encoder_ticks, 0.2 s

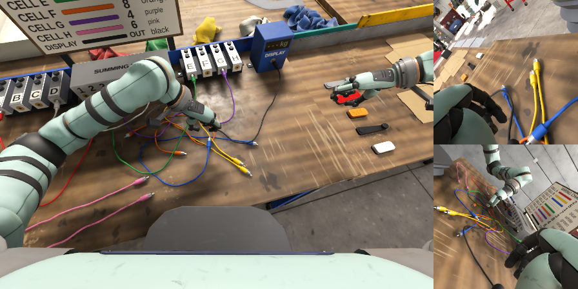R joints 38 88 -41 97 164 -73 -62, 430 -321 143, 4 29 -96, 14 94 30, 14, tips 14 21 91, 14 58 92, 5 36 62. L joints 48 38 -43 113 102 -90 1, 386 35 74, 0 0 -100, 5 100 0, 14, tips 14 -21 91, 15 -58 92, 6 -37 62. Torso joints 268. Base. Head 0 57. Camera 112 -1 526, 45 0 -89, 0 -100 0
2485,3045,1582,3147,3917,1216,1346,14,14,21,91,14,58,92,5,36,62,2589,2477,1562,3334,3211,1027,2057,14,14,-21,91,15,-58,92,6,-37,62,268,0,0,2048,2049,2700

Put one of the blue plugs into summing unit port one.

2484,3042,1581,3145,3915,1216,1344,14,14,21,91,14,58,92,5,37,61,2557,2449,1556,3327,3168,1030,2038,14,13,-21,91,15,-58,92,6,-37,63,270,0,0,2048,2049,2699
